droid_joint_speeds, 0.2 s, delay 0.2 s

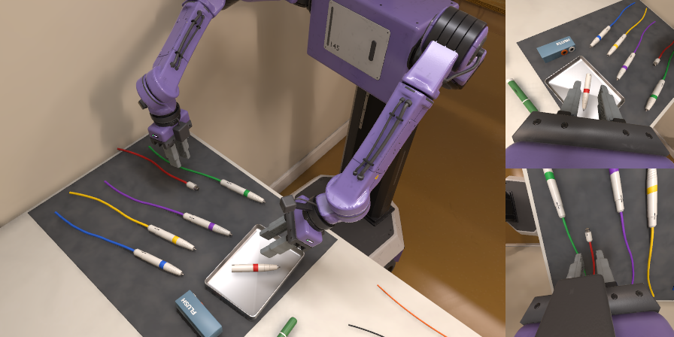R joints 111 6 42 52 -10 -84 -56, 636 -94 100, -4 13 -99, 96 28 0, 26. L joints 138 14 -3 95 75 -33 79, 641 244 115, 55 -44 -71, -63 -78 0, 34. Torso joints 738. Camera 1019 645 962, -43 -51 -74, -76 65 -1

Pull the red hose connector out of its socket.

done
